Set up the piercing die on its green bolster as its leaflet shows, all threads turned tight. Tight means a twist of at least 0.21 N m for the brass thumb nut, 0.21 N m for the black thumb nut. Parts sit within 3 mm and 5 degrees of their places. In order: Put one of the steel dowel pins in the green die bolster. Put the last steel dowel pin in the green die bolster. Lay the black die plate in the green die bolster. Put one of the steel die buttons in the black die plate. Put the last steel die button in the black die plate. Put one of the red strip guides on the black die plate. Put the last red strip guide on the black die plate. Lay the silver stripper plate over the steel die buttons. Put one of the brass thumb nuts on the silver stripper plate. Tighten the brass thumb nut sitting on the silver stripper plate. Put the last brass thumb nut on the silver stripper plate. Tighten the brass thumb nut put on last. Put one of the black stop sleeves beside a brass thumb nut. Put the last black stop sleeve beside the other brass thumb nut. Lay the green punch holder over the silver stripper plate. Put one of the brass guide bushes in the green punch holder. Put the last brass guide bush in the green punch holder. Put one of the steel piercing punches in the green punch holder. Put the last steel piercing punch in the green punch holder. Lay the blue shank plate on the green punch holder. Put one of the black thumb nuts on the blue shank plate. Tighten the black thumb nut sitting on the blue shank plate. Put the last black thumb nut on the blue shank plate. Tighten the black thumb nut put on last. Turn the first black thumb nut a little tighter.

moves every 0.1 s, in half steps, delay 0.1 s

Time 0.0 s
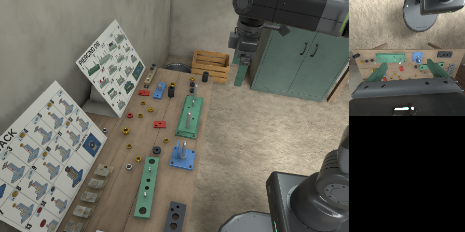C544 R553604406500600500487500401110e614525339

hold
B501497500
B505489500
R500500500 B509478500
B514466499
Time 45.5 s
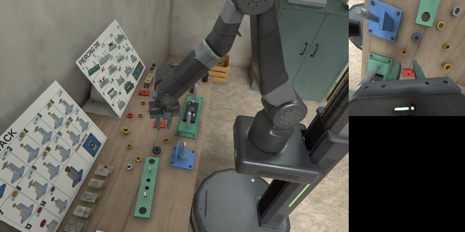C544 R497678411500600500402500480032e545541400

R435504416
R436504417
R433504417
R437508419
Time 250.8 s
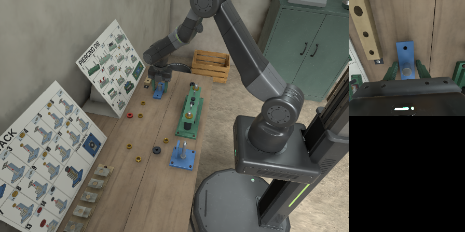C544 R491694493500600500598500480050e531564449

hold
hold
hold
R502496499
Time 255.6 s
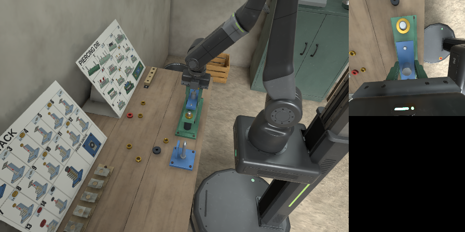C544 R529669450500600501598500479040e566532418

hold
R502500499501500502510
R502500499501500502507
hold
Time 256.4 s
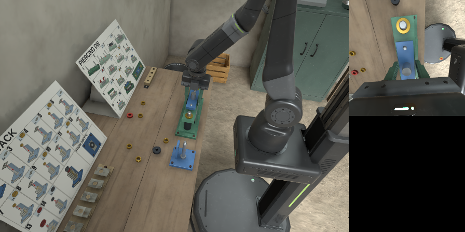C544 R529670450500600501598501479047e566532418

R504438502
R503424512
R504434540
R506464565499500498491
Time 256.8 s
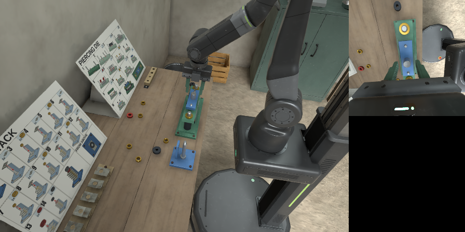C544 R529658451499600501598501479047e577528415

R507504583
R508536592
R509550596
R509554596
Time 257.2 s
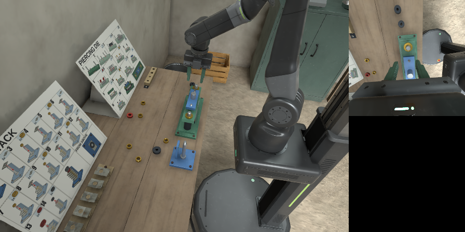C544 R530655465500600500598500479046e574530422

R509556593
R510560591
R509564589
R508566587
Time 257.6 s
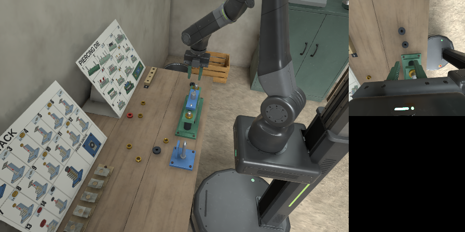C544 R532669488500600500598500479038e563538439

R508564580
R508560568
R505552542
R502538515
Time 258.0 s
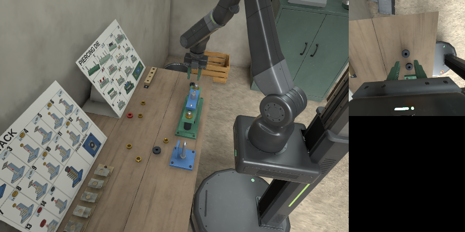C544 R534682506500600500598500479038e556549456

R501520502
hold
hold
hold
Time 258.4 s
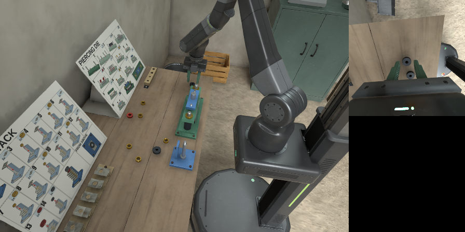C544 R534688508500600500598500479038e554552460

hold
R500502500
R500508500501498502500
R501516497
R501520497
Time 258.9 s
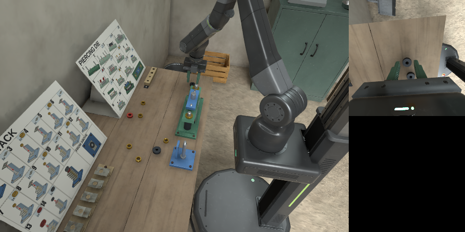C544 R534689508500600501598501480038e554553460

R501518497
R502514499
hold
hold
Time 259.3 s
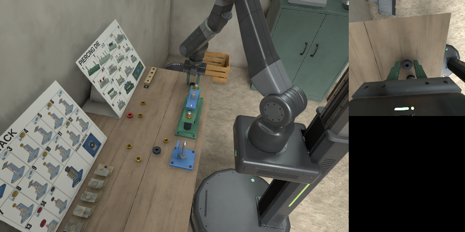C544 R534693508500600501598501480038e552555462

R501498497500500500480
hold
hold
hold
hold
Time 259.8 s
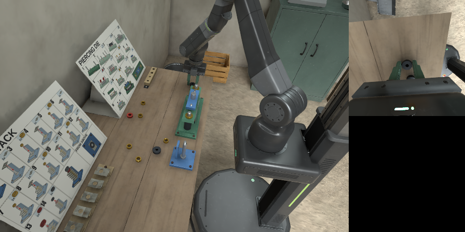C544 R534693508500600501598500480030e552556462

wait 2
R502492499
R501480494
R501456478500496500500
R499436461500490500500
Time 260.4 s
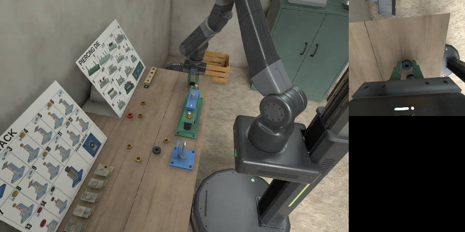C544 R534692508500600501598500480027e553554461

R499424442500486500500
R496422427500482500500
R497422421500480500500
R497424421497480499500
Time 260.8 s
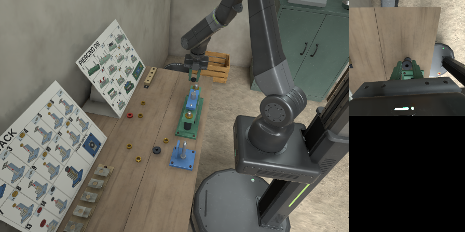C544 R533677496499600501599501489027e559543447

R497424421497480499500
R496426419500480500500
R495434418500480500500
R496450419499480498500
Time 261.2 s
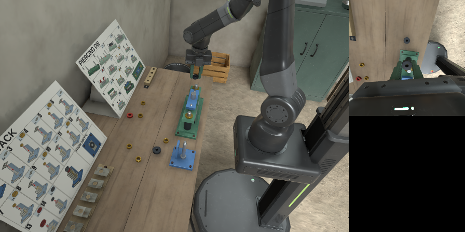C544 R532662482500600501600500503027e570533430

R497488424497480499500
R496524434498482501500
R498540459
R498536482500496500500
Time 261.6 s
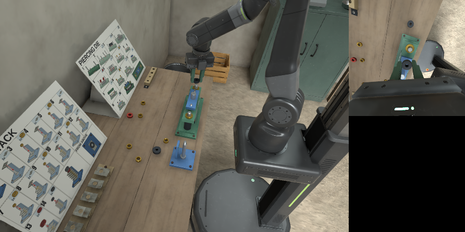C544 R532657463500600501598500519027e575529420

R500520496
R501506497
hold
hold
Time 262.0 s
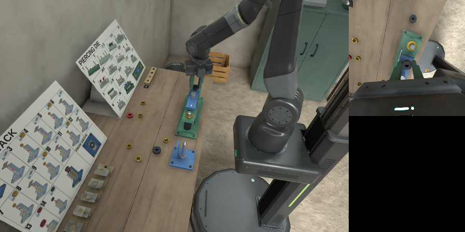C544 R531662461500600501598500521027e572530421

hold
R500502500
R500506500
R500508500
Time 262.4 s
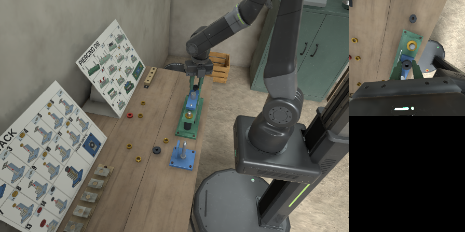C544 R531663461500600501598500521027e572530421

R502506499498500501500
R502506499
R502506499
R502504499
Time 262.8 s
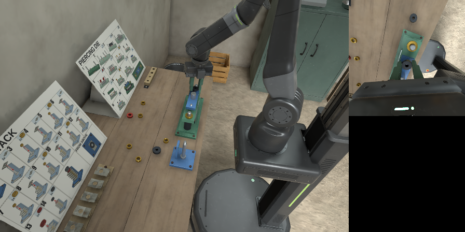C544 R531664461499600500598501521027e570531422

hold
hold
R502502499500528500500
R502502499500558500500
R502502499499584498500
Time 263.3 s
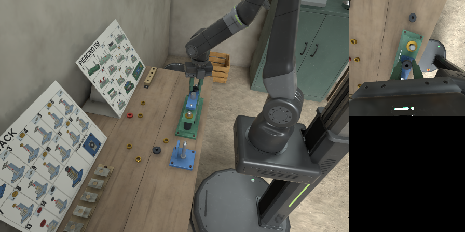C544 R531665461499600500599501513027e570531422

R502502499499602498500
R500502500500612500500
R500502500500612500500
R500502500500612500500
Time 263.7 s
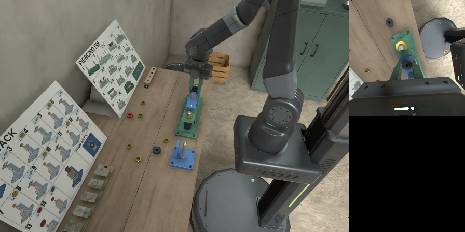C544 R531665461500600500584500445027e570531422

R500502500500612500500
R500502500500612500500
R498502501500614500500
R498502501500614500500
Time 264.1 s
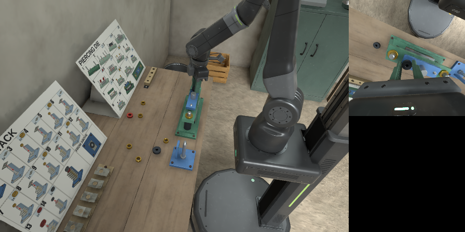C544 R532665461499600500517500401027e570531422

R498502501500612500500
R498502501500612500500
R498502501500612500500
R501502502500612500500
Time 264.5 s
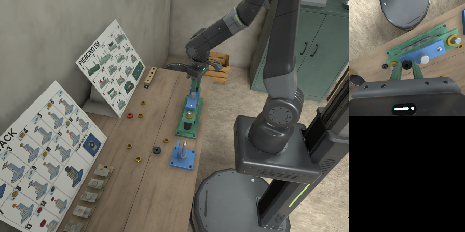C544 R531665461500600500438500421027e570531422

R501502502500614500500
R501502502500614500500
R501502502500612500500
R501502502500612500500
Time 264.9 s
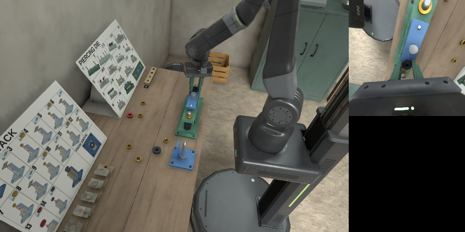C544 R531665461500600500400500493027e570531422

R501502502500612500500
R501502502500612500500
R501502502500614500500
R501502502500614500500
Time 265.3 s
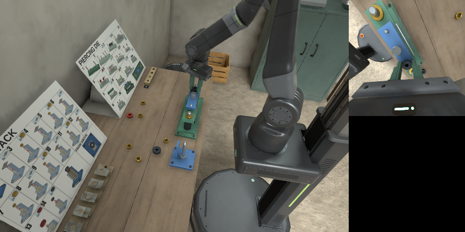C544 R531665461500600500420500561027e570531422

R501502502500610500500
R501502502500596500500
R501502502500578500510
R501502502500554500508
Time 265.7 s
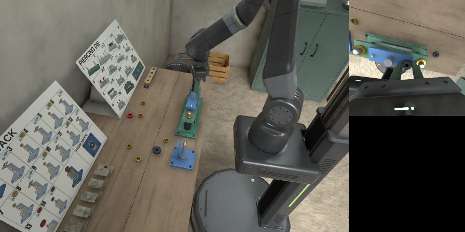C544 R531665461499600500497500600027e570531422

R503502501500528500500
R502502499499488498500
R502500499502448499500
R500500500500414500500
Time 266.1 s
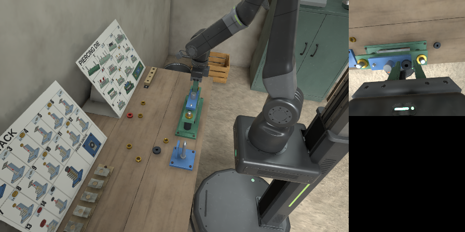C544 R531665461499600500521501598035e569531423

R502498499500394500500
R502498499500386500500
R501498497500386500500
R499500498500386500500
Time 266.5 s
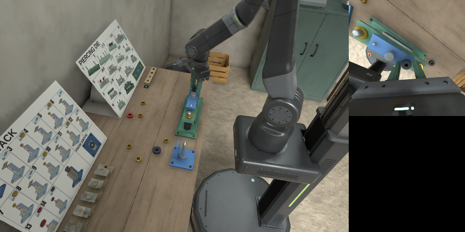C544 R531665461500600500456500590035e569531423

R500500500500384500500
R502500499500384500500
R502498499500384500500
R502498499500384500500
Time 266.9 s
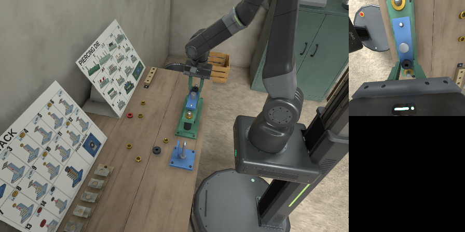C544 R531665461500600500401500514035e569531423

R500498500500386500500
R502500499500386500500
R502500499500384500500
R502498499500384500500
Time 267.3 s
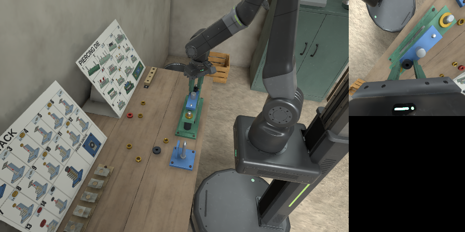C544 R531665461500600500425500434035e569531422

R499498498500386500500
R499500498500386500500
R502500499500384500500
R502498499500384500500
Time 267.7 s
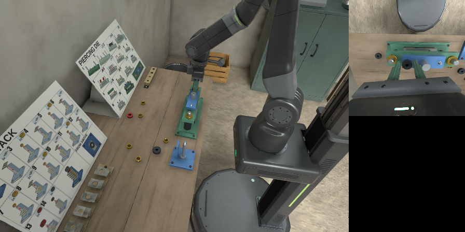C544 R531665461500600500501500400035e569531422

R502498499500384500500
R500500500500384500500
R502500499500386500500
R502498499500386500500
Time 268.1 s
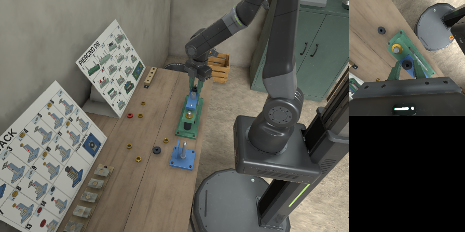C544 R531665461500600500569500428035e569531423

R502498499501384502500
R500498500501384502500
R502500499500388500500
R501500497500402500500
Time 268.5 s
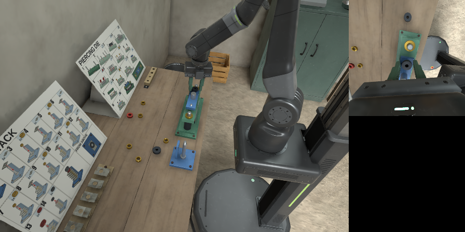C544 R531665461500600500599500516035e570531422

R501500497500420500483
R500498500500446500500
R500498500500468500500
R502500499500486500500
